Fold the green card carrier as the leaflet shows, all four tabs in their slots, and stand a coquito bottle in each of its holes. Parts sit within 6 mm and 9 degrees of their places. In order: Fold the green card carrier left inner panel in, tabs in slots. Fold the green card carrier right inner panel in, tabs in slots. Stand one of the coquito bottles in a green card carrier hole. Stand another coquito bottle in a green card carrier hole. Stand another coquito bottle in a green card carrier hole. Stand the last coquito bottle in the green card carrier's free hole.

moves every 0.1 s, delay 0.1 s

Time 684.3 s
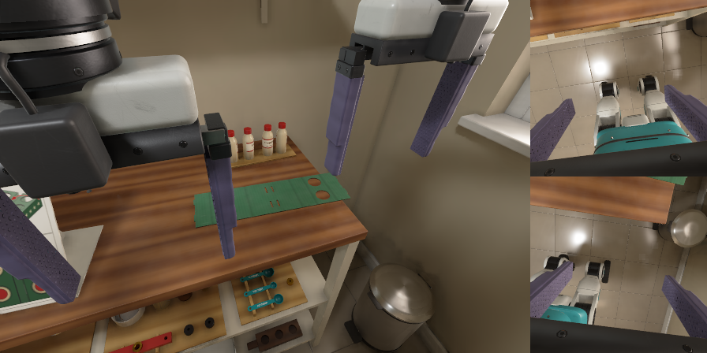C538 R537546316500600500595500530128e602489280 L472552280500600500595500530128e402503260

hold
B500500497
B500500490
B500500481
B500500471
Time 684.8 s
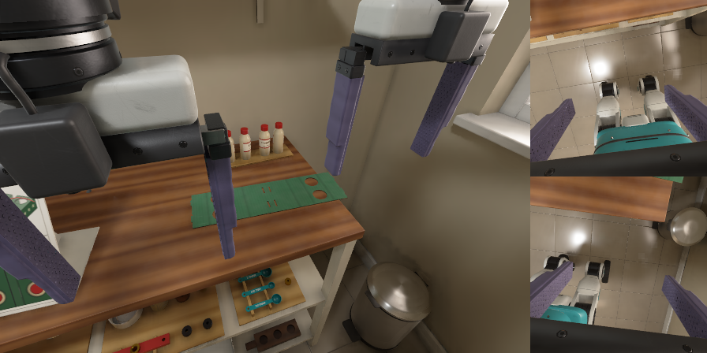C538 R537546315500600500595500530128e602489281 L472552280500600500595500530128e402502259

R501500500 B500500461
L501500500 B500500452
B500500445
B500500439
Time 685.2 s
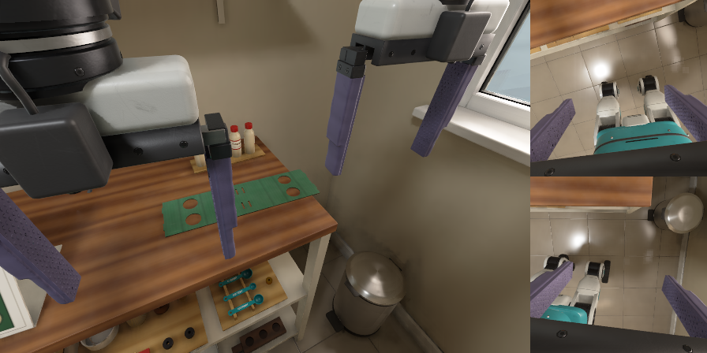C538 R537546315500600500595500530128e602489280 L473552280500600500595500530128e402502260

B500500433
R501500499 B500500428
B500500424
B500500422
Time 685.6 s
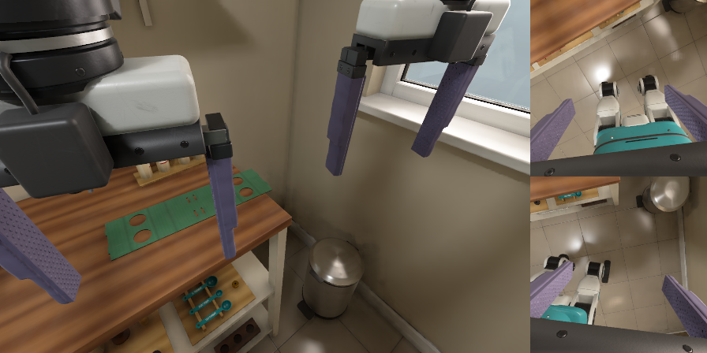C538 R537546315500600500595500530128e601489282 L473552280500600500595500530128e401502257

B500500421
B500500421
B500500422
B500500425
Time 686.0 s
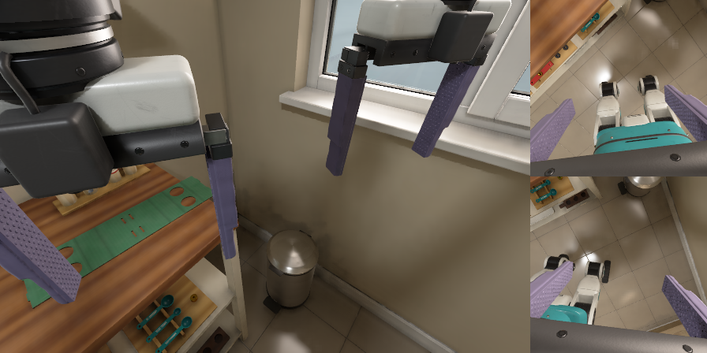C538 R537546315500600500595500530128e601490282 L473552280500600500595500530128e401502257

B500500429
L500500500 B500500433
B500500439
B500500446
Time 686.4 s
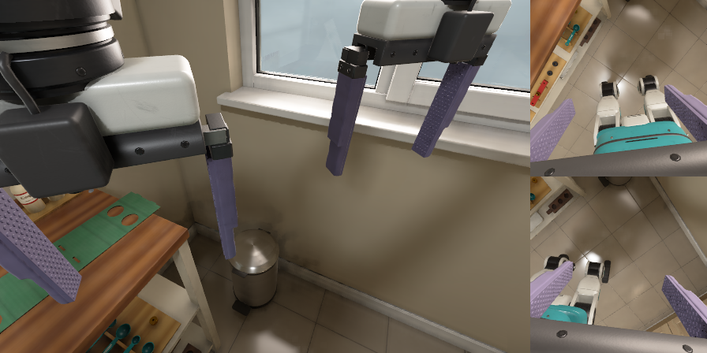C538 R537546315500600500595500530128e601490282 L473552280500600500595500530128e401502257

B500500454
R499500500 B500500463
B500500472
R499500501 L499500500 B500500481
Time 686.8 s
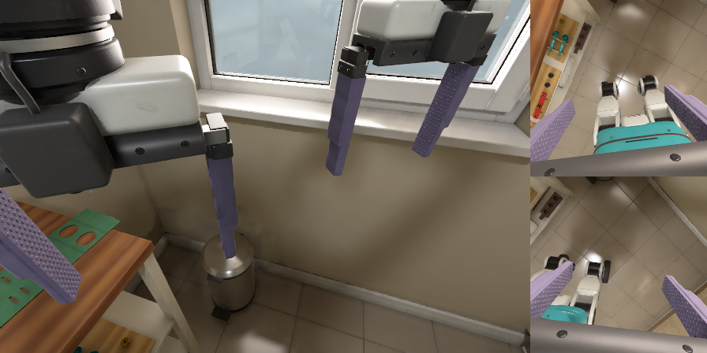C538 R537546315500600500595500530128e602490281 L473552280500600500595500530128e402502259

B500500491
R499500500 B505500498
B516500501
B530500501
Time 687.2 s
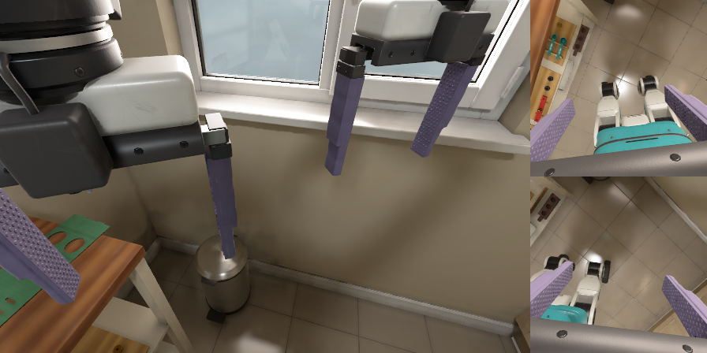C538 R537546316500600500595500530128e602489280 L472552280500600500595500530128e402503260

L499501503 B543500500
B552500499
B558500499
B560500500
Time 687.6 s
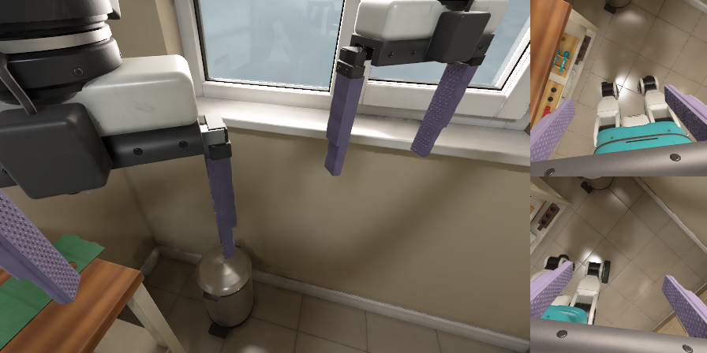C538 R537546315500600500595500530128e603489277 L472552280500600500595500530128e403502257

B558500500
B552500500
B543500500
B532500500
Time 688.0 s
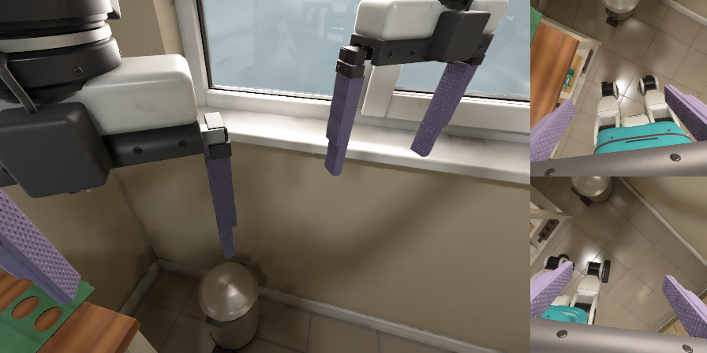C538 R537546315500600500595500530128e603489277 L472552280500600500595500530128e403502257

B519500500
B506500502
B499500508
B498500517
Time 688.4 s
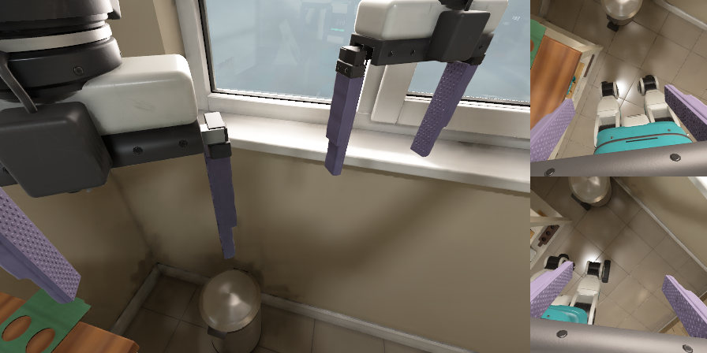C538 R537546315500600500595500530128e602489279 L472552280500600500595500530128e402502260

B500500528
R498500502 B501500538
B501500547
L499500499 B500500554
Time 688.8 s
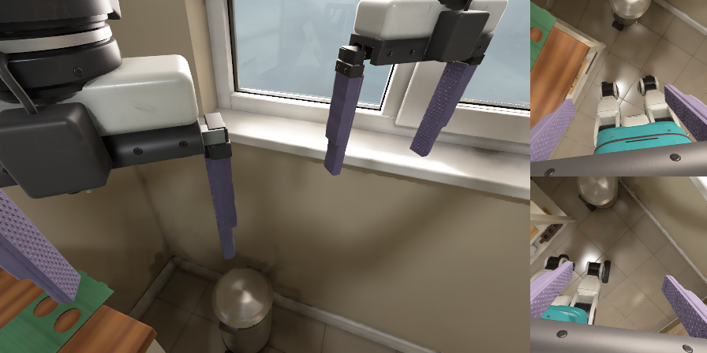C538 R537546316500600500595500530128e603489278 L472552280500600500595500530128e403502261

B500500561
B500500568
B500500573
R499500500 B500500576
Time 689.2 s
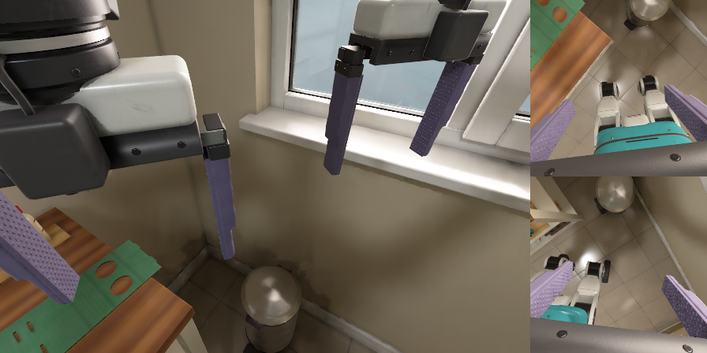C538 R537546316500600500595500530128e604489277 L472552280500600500595500530128e403503262

B500500577
B500500578
B500500578
B500500576
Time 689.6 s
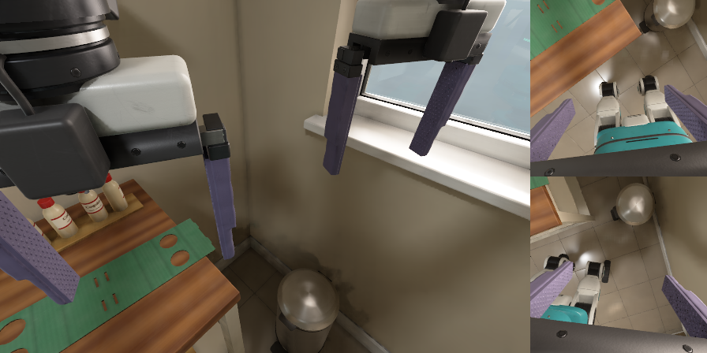C538 R536546316500600500595500530128e604489277 L472552280500600500595500530128e403503263

B500500572
B500500567
B500500561
B500500554
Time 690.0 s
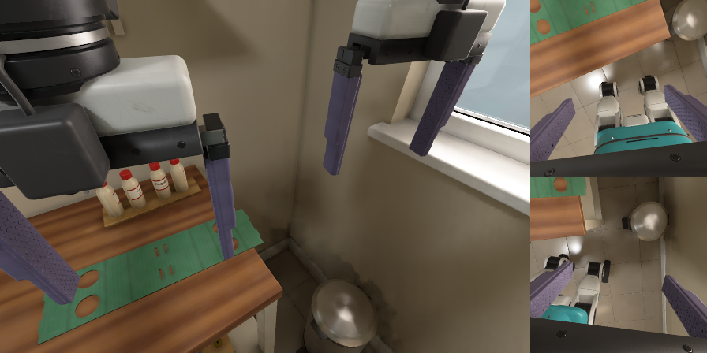C538 R536546316500600500595500530128e603489278 L472552280500600500595500530128e403503262

B500500546
R501500500 B500500537
B500500528
B500500518
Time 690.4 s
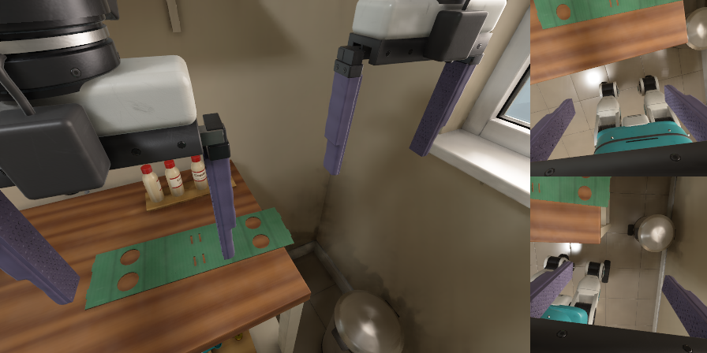C538 R537546316500600500595500530128e603489279 L472552280500600500595500530128e403503261

R501500500 L501500500
hold
hold
hold
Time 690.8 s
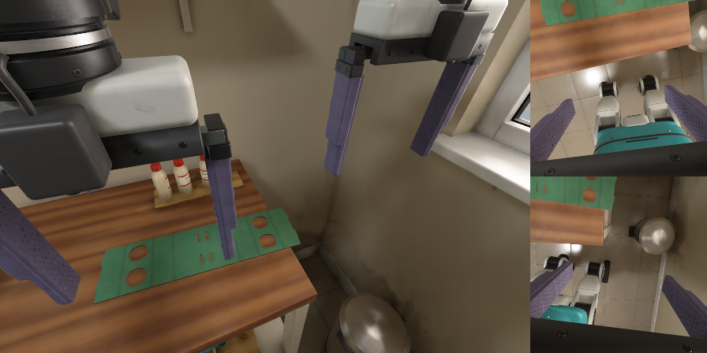C538 R537546316500600500595500530128e602489280 L472552280500600500595500530128e402503260

hold
hold
R501500500
R503500502500501500500
R506500503500503501500
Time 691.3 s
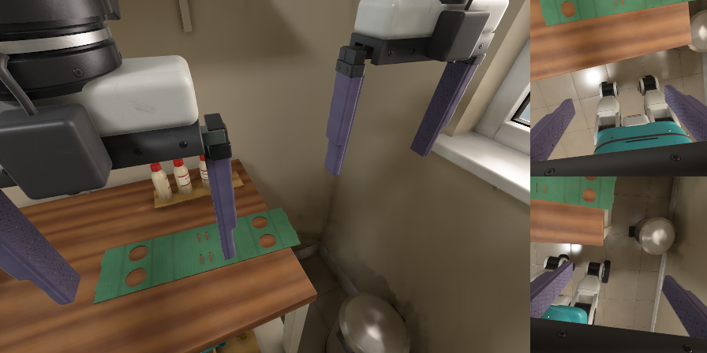C538 R537546316500600500595500530128e602489280 L472552280500600500595500530128e402503260

R509499505501505502500e508502493
R513499506501506502500e510502490
R516500507501507502500e512504490
R519500508501508503500e514506488
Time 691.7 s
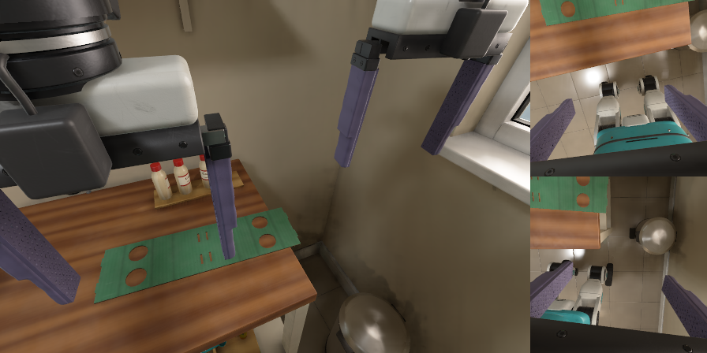C538 R542546318497600501597503522128e605490277 L472552280500600500595500530128e402503260

R522501509501509504500e516507486
R524502509501510505500e518510486
R525504508500511505500e519513486
R526507507500511506500e519515485
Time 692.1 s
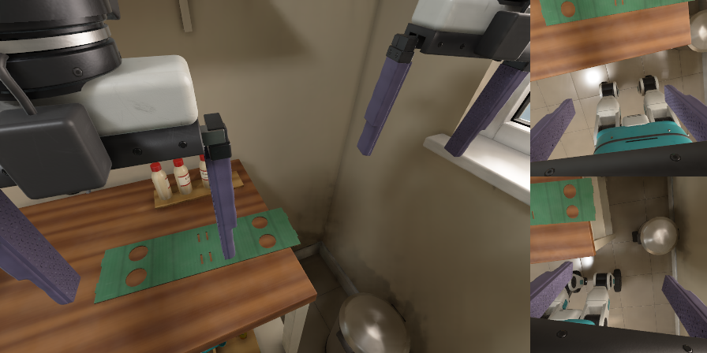C538 R552547322490599503599510508128e612494272 L472552280500600500595500530128e402503260

R526509507500512507500e519518485
R525511507499512507500e519521486
R523515506498511508500e518523488
R520519505497510509500e517525489
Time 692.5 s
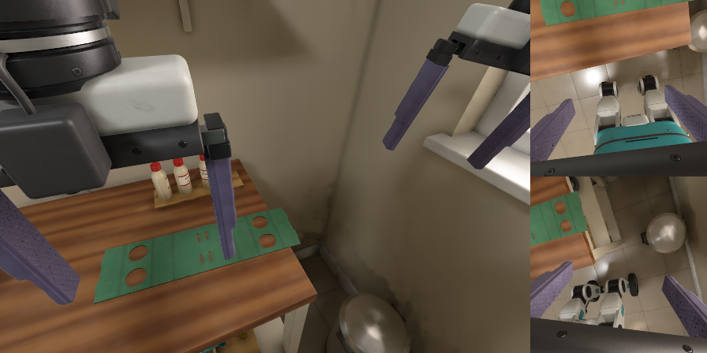C538 R563551325479598505597521490128e621502265 L472552280500600500595500530128e402503260

R516522504497509510500e516530492
R510524504496507510500e514532495
R504527503496506510500e510532500
R497529503495505509500e508533502
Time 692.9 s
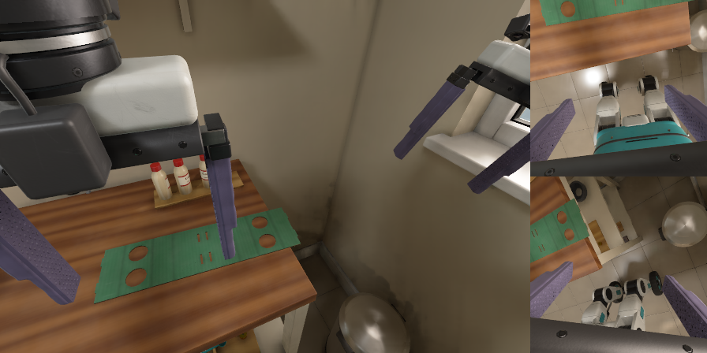C538 R568561327464593503590536477128e628516262 L472552280500600500595500530128e402503260

R490529503495503509500e505532506
R484530502495500509500e502533511
R477529502495498509500e500532515
R471528501494497507500
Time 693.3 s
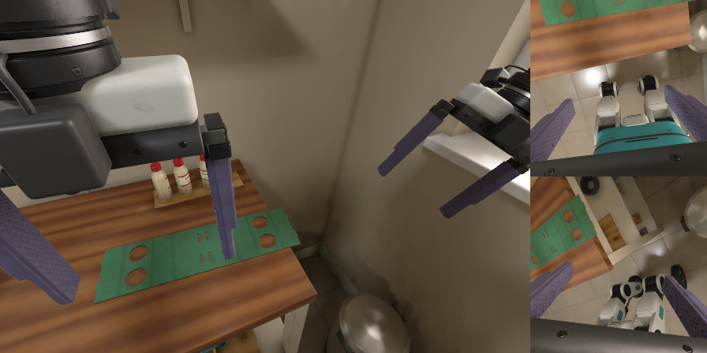C538 R563574328450587497584547471128e631531264 L472552280500600500595500530128e402503260

R468526501495495505500e491528523 Le500500500
R466525503497493504500e489523525
R467523507499492501500e484519530
R468524508500491498500e481517531
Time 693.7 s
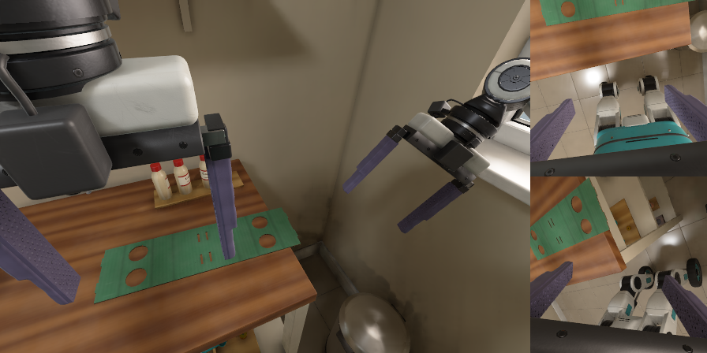C538 R549585329445582487582551475128e627543274 L472552280500600500595500530128e402502260

R468521509502489497500e478512532
R469518508503488495500e476505532
R472515508504489493500e475497531
R475513509505489491500e474494529
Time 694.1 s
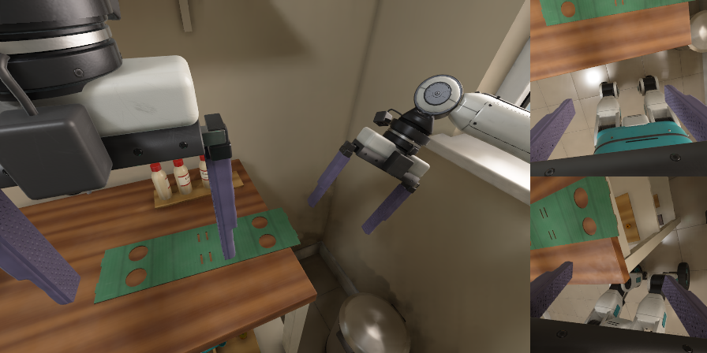C538 R535594333453586480588546491128e617549289 L472552280500600500595500530128e402502260

R478511509506489490500e473491527
R482508510507490490500e474486524
R486506511508490490500e478483519
R489503512508491490500e478483517
